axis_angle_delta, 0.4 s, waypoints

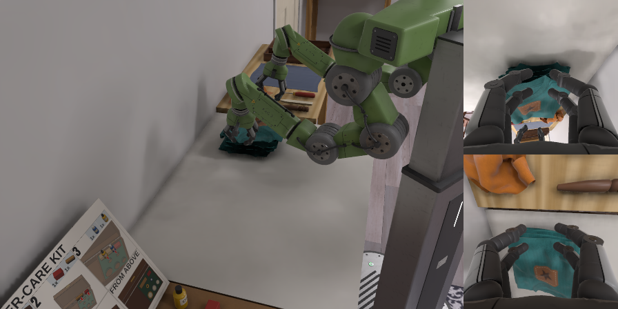R 649 27 122, 20 16 -97, -76 -60 -26, 44, tips 18 -30 146, 18 30 147, -18 30 147, -18 -30 147. L 479 281 108, 32 -19 -93, 76 63 13, 26, tips 18 22 147, 18 -21 146, -18 -21 146, -18 21 147. Base. Camera -579 984 916, 70 -43 -57, -56 -83 -5

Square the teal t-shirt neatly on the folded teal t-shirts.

right position: -0.6 1.5 3.1; rotation: -0.44 0.90 0.07 3.3; gripper: 5.9; thumb: 0.0 -0.8 0.0; index: 0.0 0.9 0.0; middle: 0.0 0.9 0.0; ring: 0.0 -0.8 0.0
left position: 1.6 -0.2 2.9; rotation: 0.40 0.92 0.00 8.4; gripper: 3.6; thumb: 0.0 0.5 0.0; index: 0.0 -0.6 0.0; middle: 0.0 -0.5 0.0; ring: 0.0 0.6 0.0
base: 0.0 0.0 0.0
